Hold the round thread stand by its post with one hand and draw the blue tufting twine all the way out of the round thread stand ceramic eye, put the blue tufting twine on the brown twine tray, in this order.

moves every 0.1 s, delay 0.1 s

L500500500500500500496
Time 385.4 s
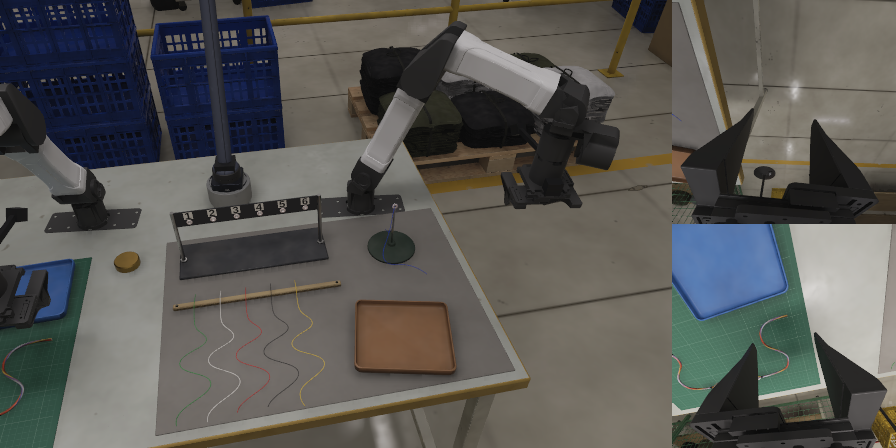C541 R371666397500600503600500508075 L598670468501600500600499508075

L497501497
L492502493500500500490
L481504487500499501500
L469506479500498501488
L458508474501498501500
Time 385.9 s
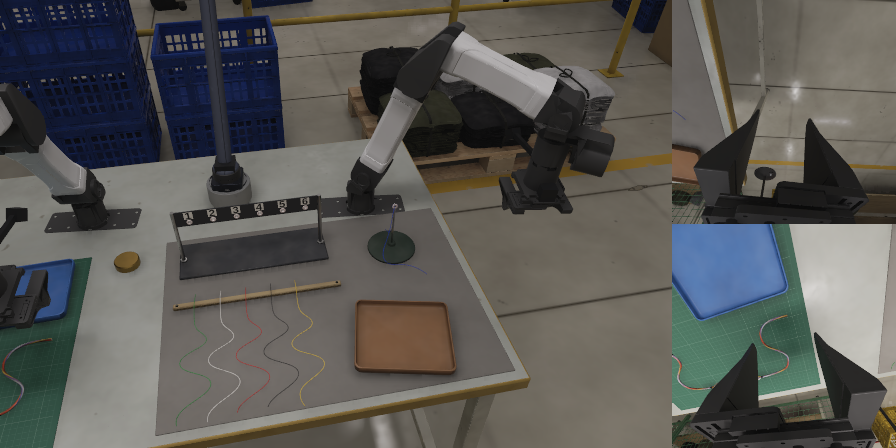C541 R371666397500600503600500508075 L591672463499600500600500509049

L451511473501498501493
L447511475501497501500
L446509479502497501500
L444504481503496501500
L442498484503496501500
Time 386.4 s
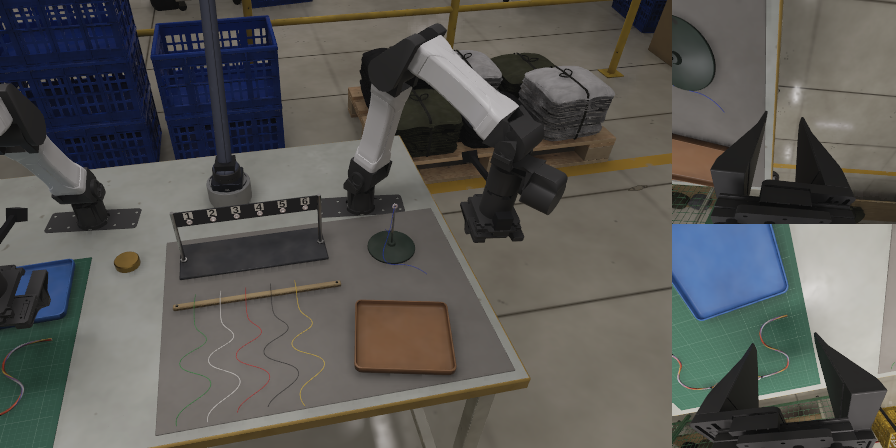C541 R371666397500600503600500508075 L565677451497600504599502514042

L439494486503496501500
L436492488504496500500
L439494491505496500500
L446496494504496499500
L458498497503497499500
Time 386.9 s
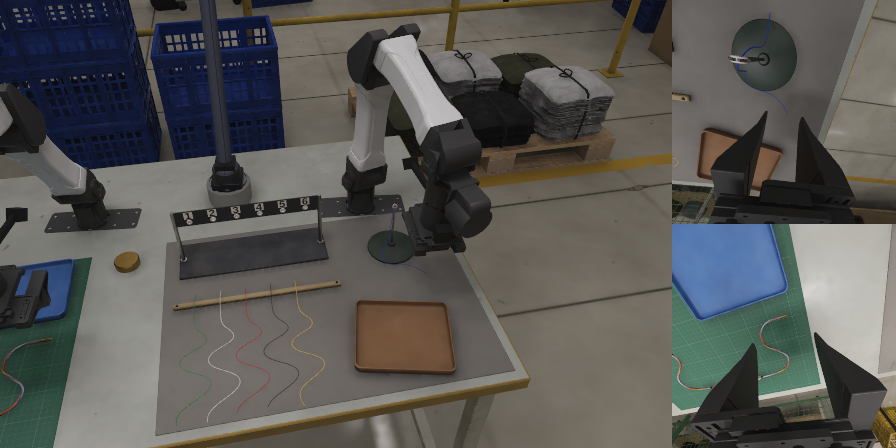C541 R371666397500600503600500508075 L536674444497600509598502520042

L470498499502498499500
L483499500
hold
L498499501501500500500
hold
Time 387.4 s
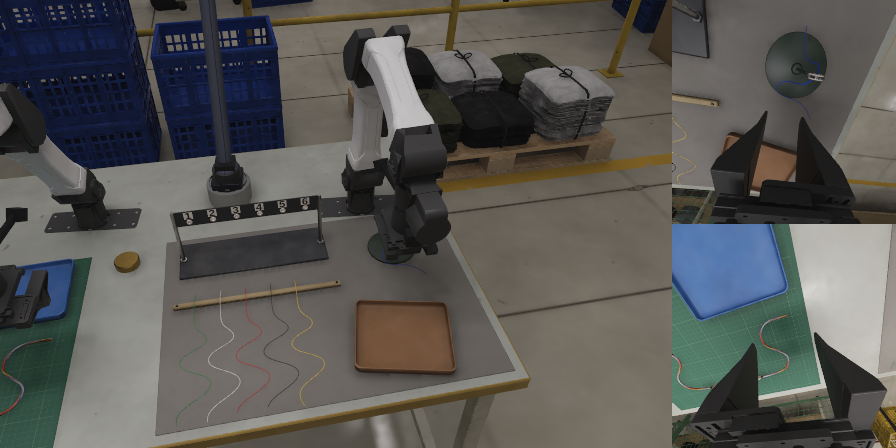C541 R371666397500600503600500508075 L528674443497599511598500522042

L500499501
L501502507503499501500
L501506518507499502489
L500511529511499503500
L498514537514500504483
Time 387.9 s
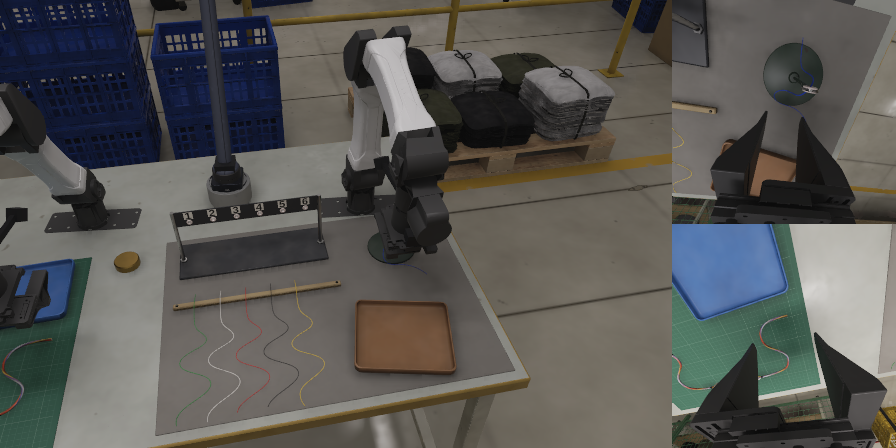C541 R371666397500600503600500508075 L528675448495598517597501523032

L497513534513500503500
L497509525509500502500
L498505514505500501500
L499503507
hold
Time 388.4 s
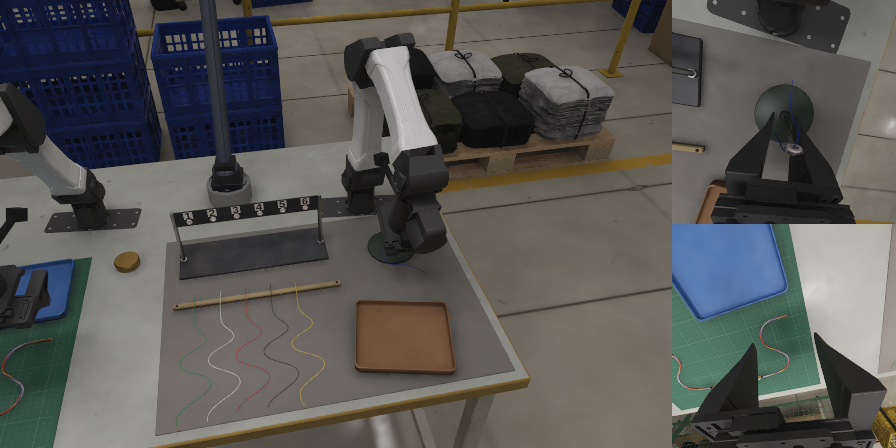C541 R371666397500600503600500508075 L527680460491594532597501523025

hold
hold
L502501501
L503501502501500500475
hold
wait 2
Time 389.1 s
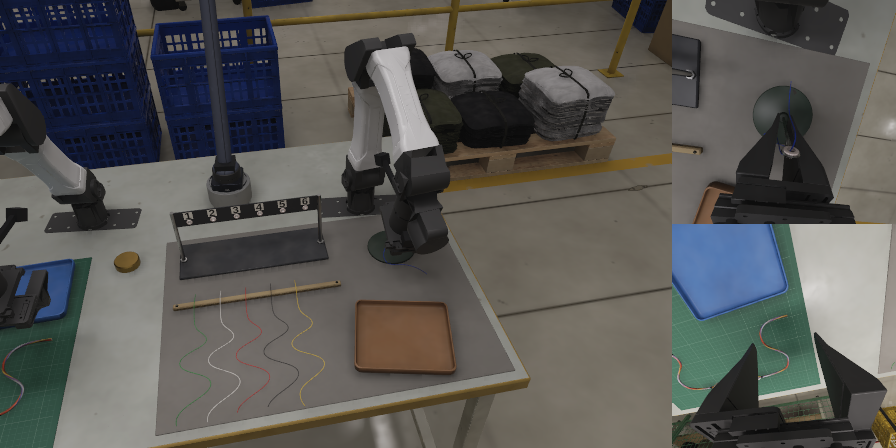C541 R371666397500600503600500508075 L528680460491594533597501523004

hold
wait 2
R507500499498498499500 L499495503501500501500
R516499498496496497493 L499489505503501501500
R528499498493493494500 L500482505503504501500
R540498499490490492493 L501476504502507501500
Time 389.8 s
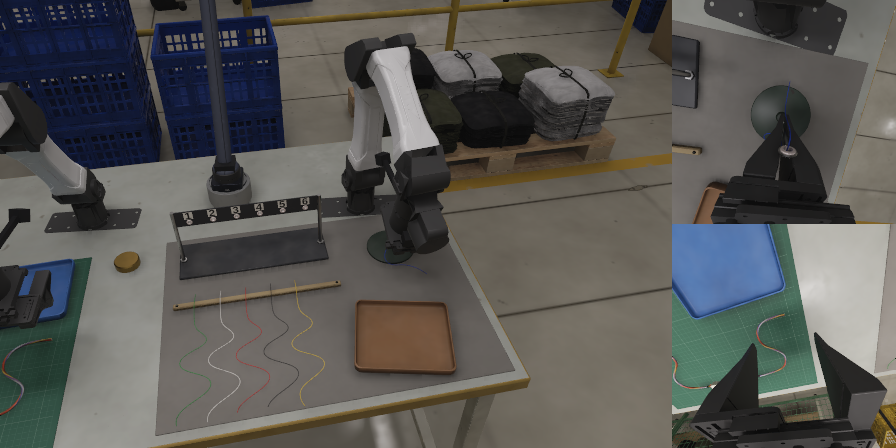C541 R375666397503600500599497511068 L528679460492594533597501522004

R553495501488487489500 L504473501500513500500
R560492505488484487494 L508473499499518500500
R561491510488483486500 L511474496498524499500
R560491513488483486497 L512475493497529498500
R560493511488482486500 L513476488497532497500
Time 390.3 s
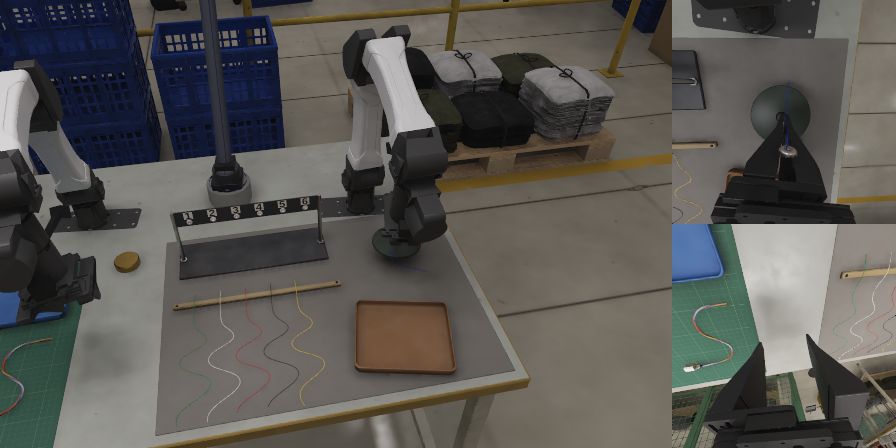C541 R403664399525596484592482536053 L532671456501596527600501494004

R562495507488481485500 L514476484496534496500
R562497503488479484500 L514475482497534495500
R562497502487478484500 L513473480497534494500
R562495504487478484500 L512471477497534492500
R563495507487477483500 L510469476496534491500
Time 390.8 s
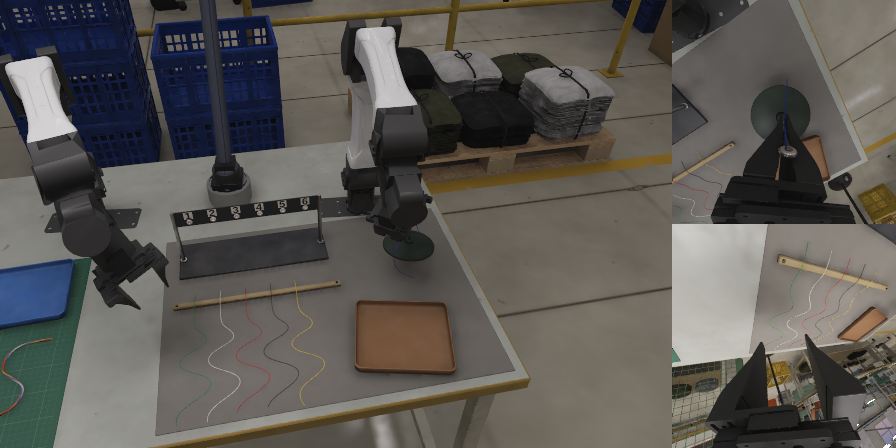C541 R430662401552583479571472565053 L536664445516598514584494447004

R561496511488477484500 L508467475496534490500
R559496514489477484500 L507465473496533489500
R558494516489477484500 L504462473496533488500
R558492517489476484500 L501459473495533487500
R559492516489477485500 L498457473495531486500
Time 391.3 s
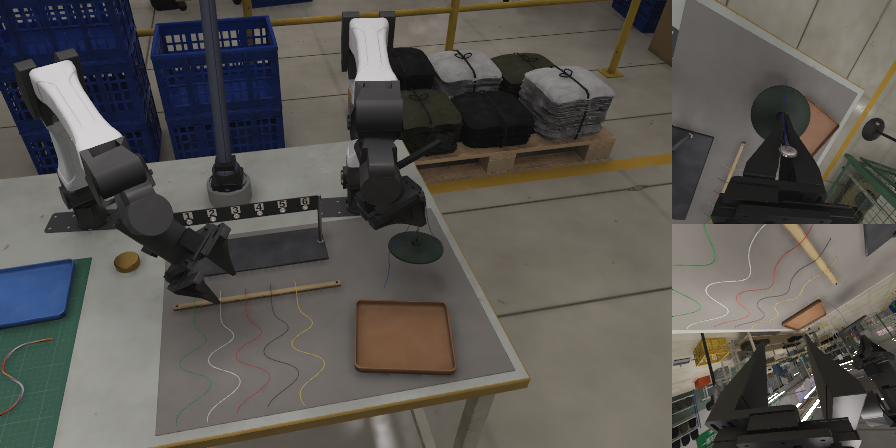C541 R463658407581557490528476593053 L538651430530595494535483408004

R560492513490477485500 L497456473495529486500
R560492513490477485500 L497460477494524487500
R558493515489477484500 L498465482494519488500
R554495516490478485500 L500470487494513490500
R545499515491480487500 L502474490494508491500
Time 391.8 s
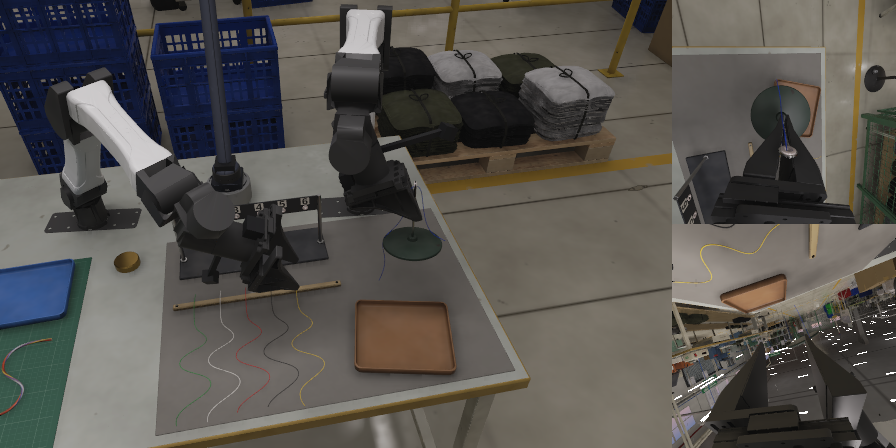C541 R491654413593534516486492599053 L533639420536590477490479403004

R534501512493484490500 L504478494
R522504511495489493500
R512504507
hold
R502501501
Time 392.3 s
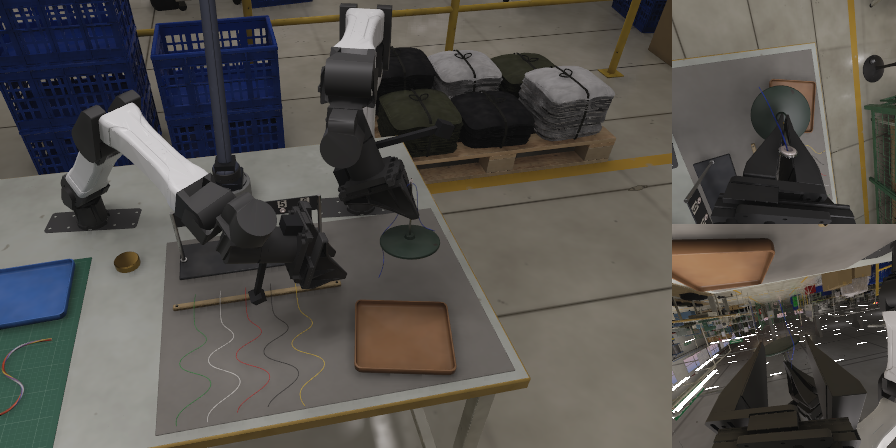C541 R504654418592524531467504594053 L532638419537590476485480403004

hold
hold
hold
hold
hold
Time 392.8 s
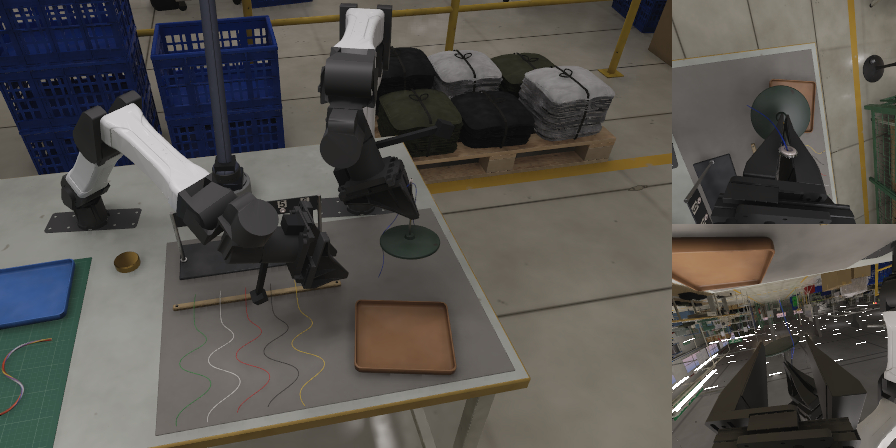C541 R504653418592524531468504594053 L532638419537590476485480403004

hold
hold
hold
hold
hold
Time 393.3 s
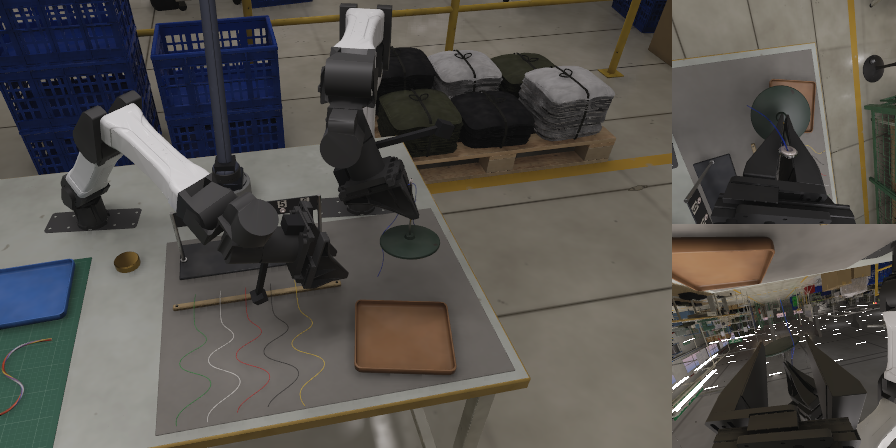C541 R504653418592524531468504594053 L532638419537590476485480403004

hold
hold
hold
hold
hold
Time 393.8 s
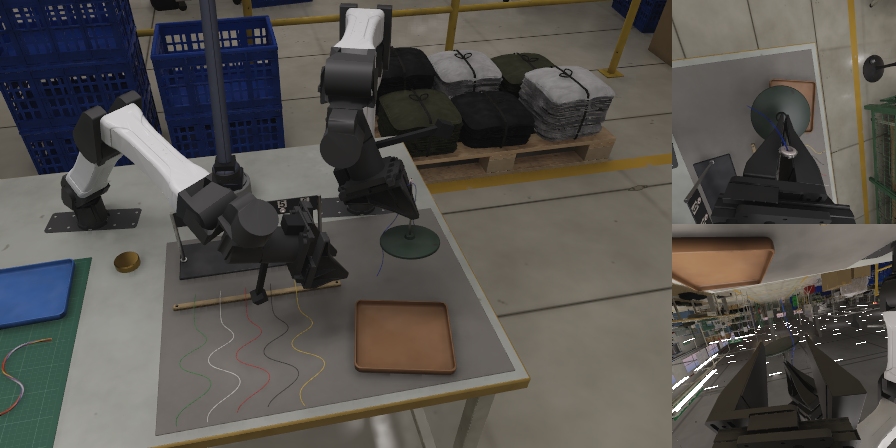C541 R504653418592524531468504594053 L532638419537590476485480403004

hold
hold
hold
hold
hold
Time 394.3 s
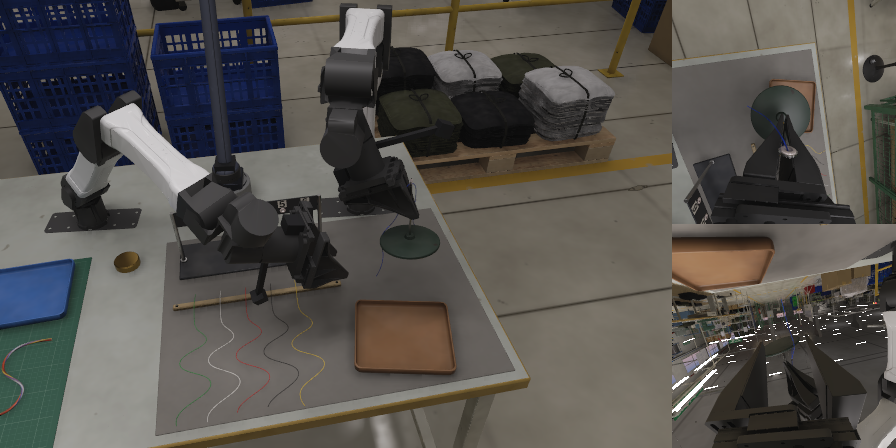C541 R504653418592524531468504594053 L532638419537590476485480403004

hold
hold
hold
hold
hold
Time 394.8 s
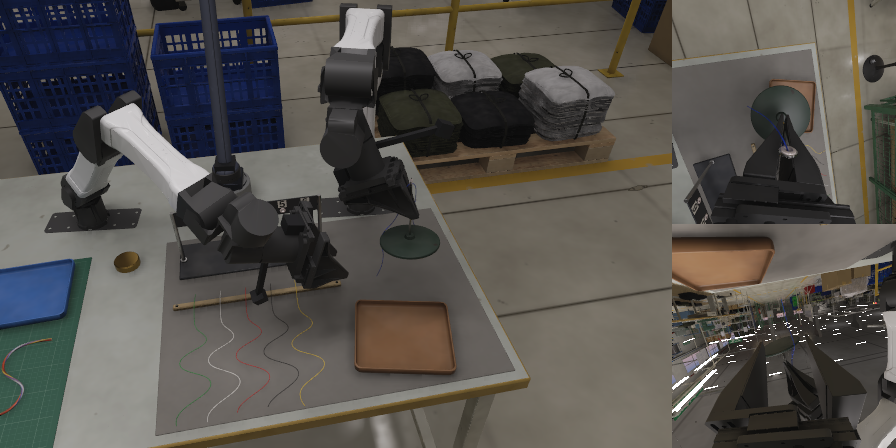C541 R504653418592524531468504594053 L532638419537590476485480403004

hold
hold
hold
hold
hold
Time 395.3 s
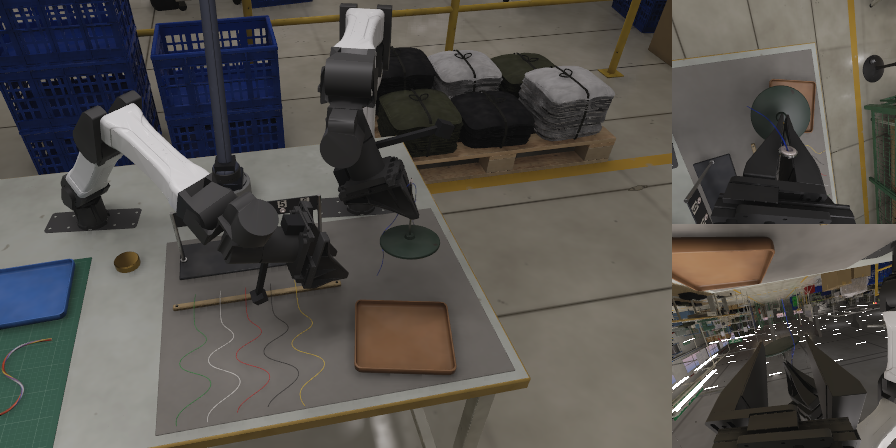C541 R504653418592524531468504594053 L532638419537590476485480403004

hold
hold
R508503504501499497500
R517505508501498494496
R527507514502498490500
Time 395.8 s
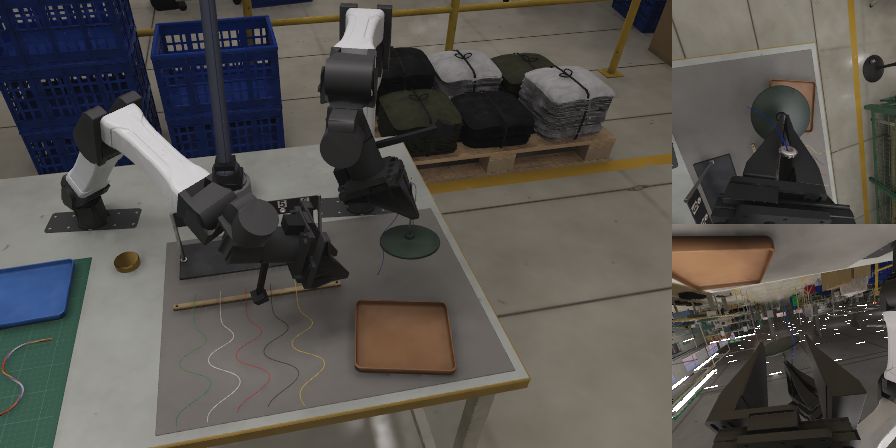C541 R506653419593521531467505594053 L532638419537590476485480403004

R534507518502498488482
R535506520502498490500
R532503518502498494491
R525500513
R517499509501500499478
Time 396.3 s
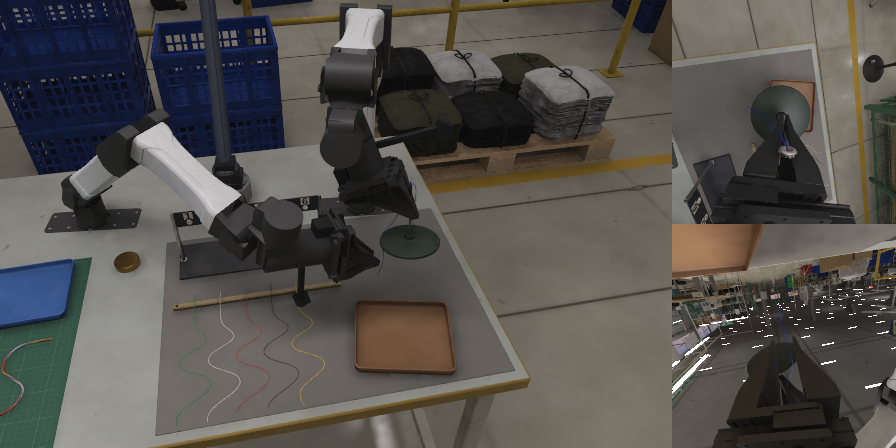C541 R521655427594506534465507594023 L532638419537590476485480403004

R509500505
R504502502
hold
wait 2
R499504499
R495504497
